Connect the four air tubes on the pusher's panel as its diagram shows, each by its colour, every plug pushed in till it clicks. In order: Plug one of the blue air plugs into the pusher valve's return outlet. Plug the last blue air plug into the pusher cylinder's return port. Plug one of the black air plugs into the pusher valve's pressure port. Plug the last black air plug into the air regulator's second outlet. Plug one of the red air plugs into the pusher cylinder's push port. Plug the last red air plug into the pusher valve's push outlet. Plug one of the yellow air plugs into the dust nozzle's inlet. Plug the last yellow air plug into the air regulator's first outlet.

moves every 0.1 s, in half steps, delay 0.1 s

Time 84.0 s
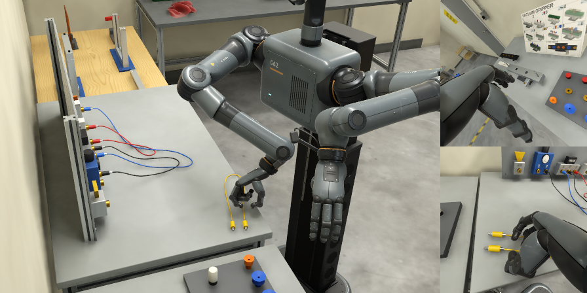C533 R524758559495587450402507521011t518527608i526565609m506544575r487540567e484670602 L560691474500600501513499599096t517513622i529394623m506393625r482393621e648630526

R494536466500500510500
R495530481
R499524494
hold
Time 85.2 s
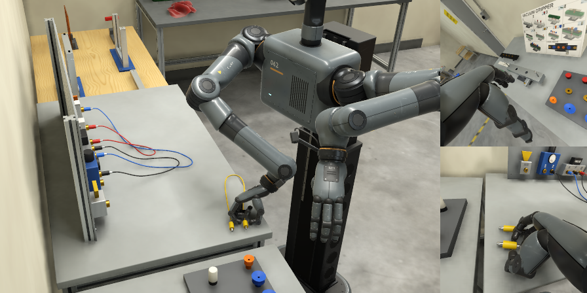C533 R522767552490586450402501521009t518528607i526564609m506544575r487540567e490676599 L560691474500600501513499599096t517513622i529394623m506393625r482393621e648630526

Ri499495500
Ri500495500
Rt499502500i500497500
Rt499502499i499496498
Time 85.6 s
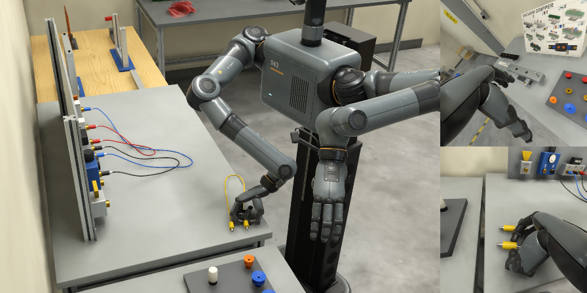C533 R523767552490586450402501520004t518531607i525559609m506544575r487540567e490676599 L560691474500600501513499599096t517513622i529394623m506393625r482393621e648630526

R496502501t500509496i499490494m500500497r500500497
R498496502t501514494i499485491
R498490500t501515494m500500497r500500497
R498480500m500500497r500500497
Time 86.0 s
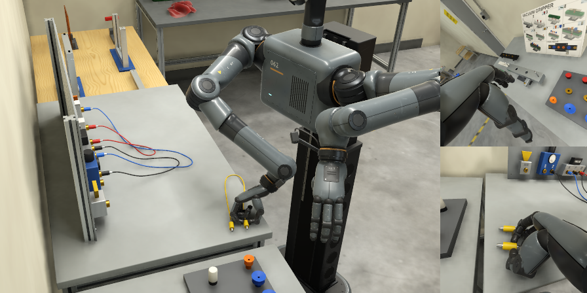C533 R522767552490586450402500521002t517532607i525556608m506544572r487540564e490676599 L560691474500600501513499599096t517513622i529394623m506393625r482393621e648630526

R500470502t502510496i499491495m500500497r500500497
R500466502t503507497i500494497m500500497r500500497
R500466500m500500497r500500497
R500472500m500500497
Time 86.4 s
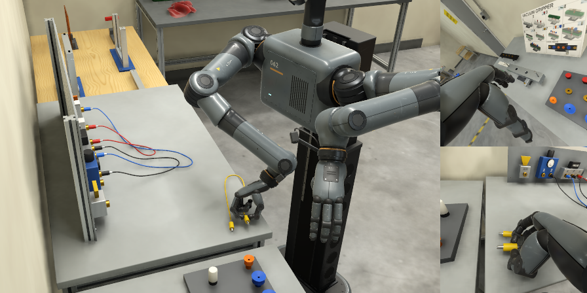C533 R522761552490586450402500521001t515532607i525556608m506544569r487540561e488672599 L560691474500600501513499599096t517513622i529394623m506393625r482393621e648630526

R500486500t502507497m500500497r500501497
hold
Rm500501498
Rm500501498r500501499
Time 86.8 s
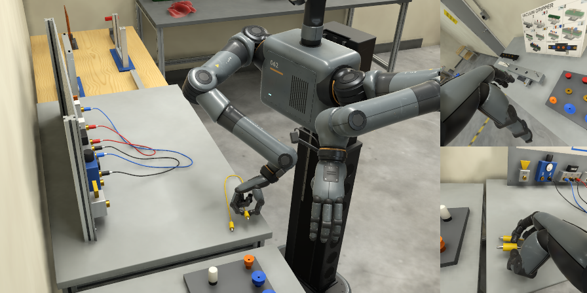C533 R522758552490586450402500521001t516532607i525556608m506544565r487541558e487670599 L560691474500600501513499599096t517513622i529394623m506393625r482393621e648630526

R491490503500504498500
R471470505501516492500
R443450510503530484500
R418438514502542478500r500501500e430468565
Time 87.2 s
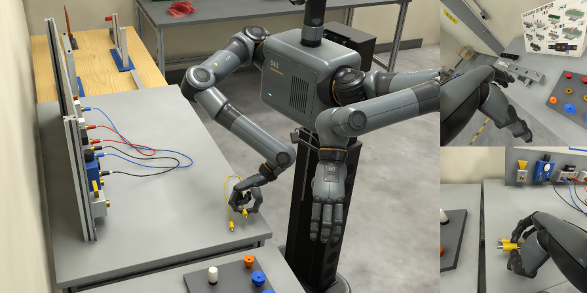C533 R520755552489587451403503526002t516532607i525556608m506545564r487542557e484668601 L560691474500600501513499599096t517513622i529394623m506393625r482393621e648630526

R402440517500548476500t502509497i499492496e429474579
R389460521500552476500t502510496i499491495e434484588
R382480522498552475500t503512495i499489494
R380496521494550475500t503513494i499488493
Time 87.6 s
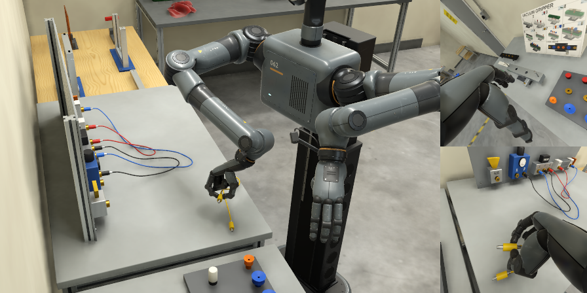C533 R499743556489589456420518557002t515532607i525556609m506545564r486543557e469662617 L560691474500600501513499599096t517513622i529394623m506393625r482393621e648630526

R380506521492548476500t504515493i499487492
R378510523492548478500i499487491
R378508523489548480500
R380508525487548481500
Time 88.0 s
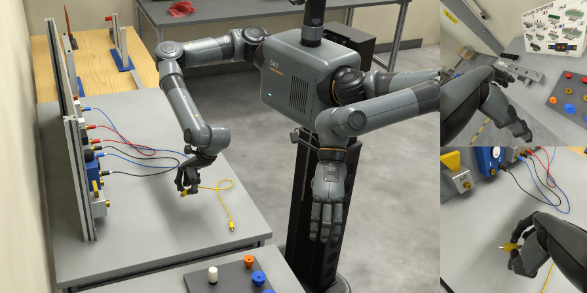C533 R473744561488589455451534580001t515532607i525555609m506545564r486543557e461663636 L560691474500600501513499599096t517513622i529394623m506393625r482393621e648630526

R382512522485548481500
R383520516483550483500
R389530505480548484500
R404540491482542489500
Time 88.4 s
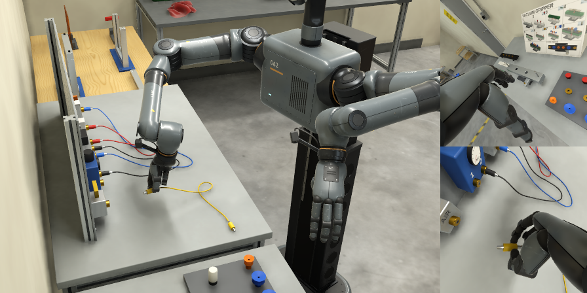C533 R447747566483585451489548587001t515533607i525555609m506545564r486543557e459666647 L560691474500600501513499599096t517513622i529394623m506393625r482393621e648630526

R426538483487530492500
R451520481494514497500
R472506487
Ri499487492
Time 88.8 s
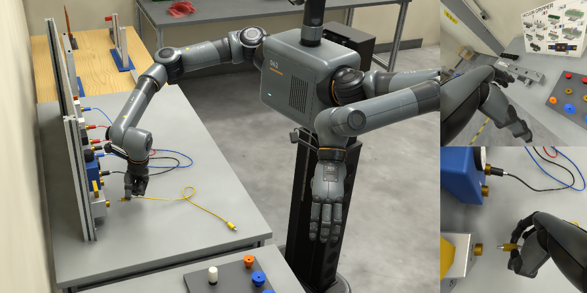C533 R430753563478582448512556582001t515533607i525555609m506545564r486543557e460673645 L560691474500600501513499599096t517513622i529394623m506393625r482393621e648630526

R500498498t504509496i499491495m500500499r500500499
Rt504506497i500494496
hold
hold
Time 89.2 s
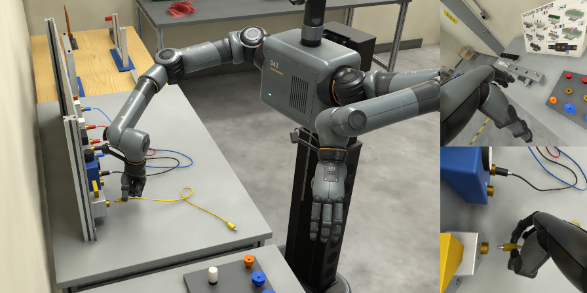C533 R429753562477582447511556582001t515532607i525555609m506545563r486543556e461673644 L560691474500600501513499599096t517513622i529394623m506393625r482393621e648630526

Rt502507497
hold
R494500497t502509497i499492496m500500501
R485502491i499491495
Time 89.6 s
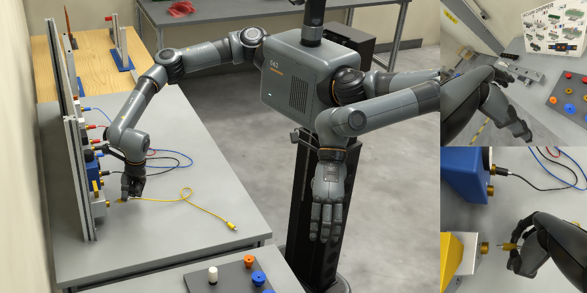C533 R429753562477582447511556582002t516532607i525556609m506545563r486543556e461673644 L560691474500600501513499599096t517513622i529394623m506393625r482393621e648630526

R485502491
hold
hold
R500500500
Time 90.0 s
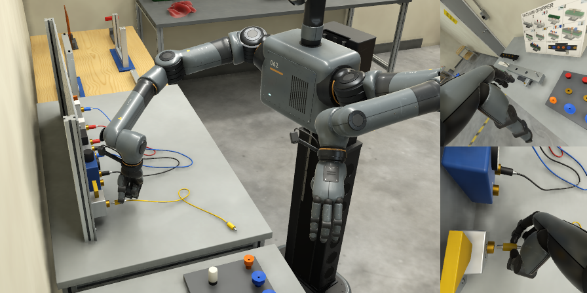C533 R426754561477582447511556582002t516532608i525555609m506545564r486543556e461673642 L560691474500600501513499599096t517513622i529394623m506393625r482393621e648630526

hold
hold
hold
R498498498
R496496497
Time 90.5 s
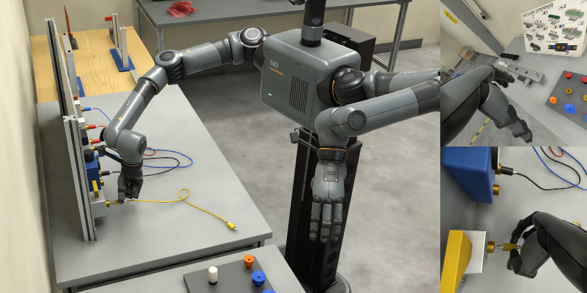C533 R426754560477582447511556582002t516532608i525555609m506545564r486543556e461673641 L560691474500600501513499599096t517513622i529394623m506393625r482393621e648630526

R494498497
R492500499
R492500499
hold
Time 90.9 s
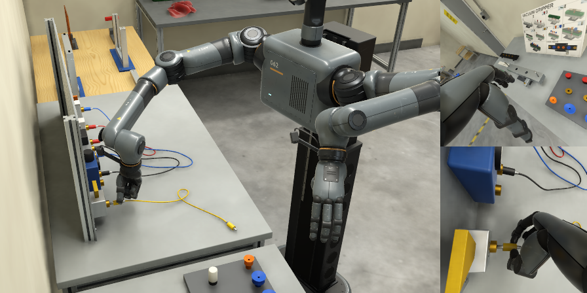C533 R425754560477582447511556582002t516532607i525555609m506545564r486543556e461674640 L560691474500600501513499599096t517513622i529394623m506393625r482393621e648630526

hold
R496498499t503511495i499490494
R492498497
R489498494t503512495i499489493
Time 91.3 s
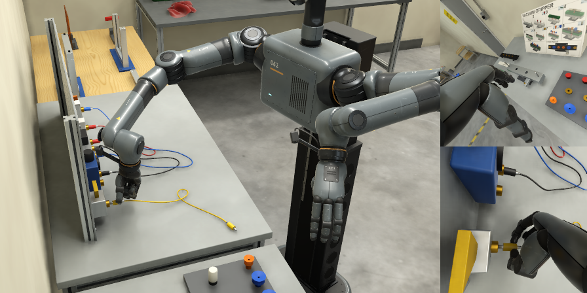C533 R425753560477582447511556582002t515532607i525555609m506545564r486543556e461674640 L560691474500600501513499599096t517513622i529394623m506393625r482393621e648630526

R485496491t504514494i499487492
R482496489t505516493i499485490
R478496488t506517491i499483488
R475498490t506518491i498481486
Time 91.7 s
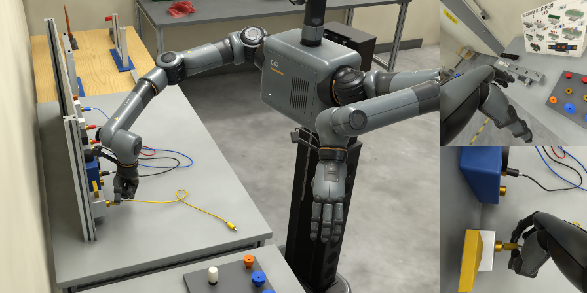C533 R423753559478582448511556582000t514534607i525556609m506545564r486543556e462674638 L560691474500600501513499599096t517513622i529394623m506393625r482393621e648630526

R481498491
hold
R492498497t507517491i498481487
R498498500
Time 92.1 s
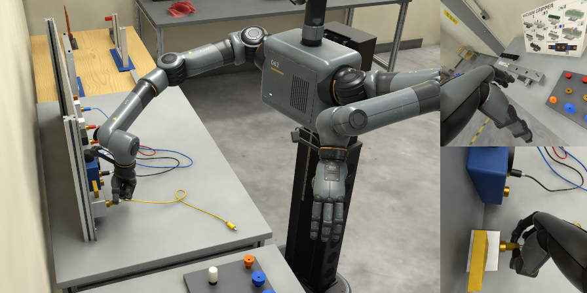C533 R421753558478582448512556582000t513535606i525556609m506545564r486543556e462674637 L560691474500600501513499599096t517513622i529394623m506393625r482393621e648630526

R502500500
R504500503
R504500503
hold
